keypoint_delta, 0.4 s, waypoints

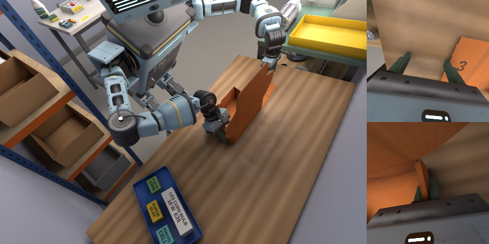R 30 753 468, 32 91 -28, -66 0 -75, 10. L 297 764 827, 1 100 0, -66 1 -75, 84. Base. Camera 776, -16 78 60, 98 20 0

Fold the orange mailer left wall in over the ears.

R500512501499499497505500504 L506489504467476464471518468 B500500500
